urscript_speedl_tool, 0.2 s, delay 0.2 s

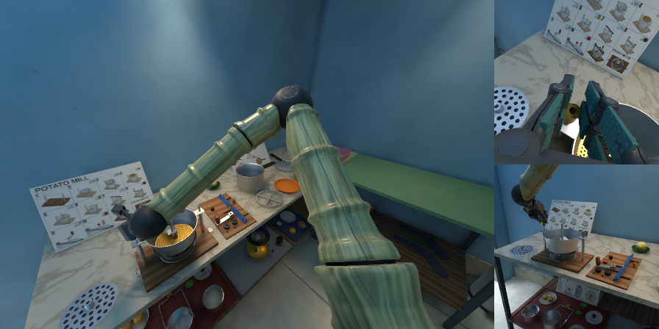R -409 452 415, -69 58 44, 53 0 85, 18. Camera 674, 0 45 90, 100 0 0

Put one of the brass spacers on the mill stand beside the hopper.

speedl(in_tool([0.002, 0.005, 0.003, 0.00, 0.00, 0.00]), a=5)
rq_move(254)
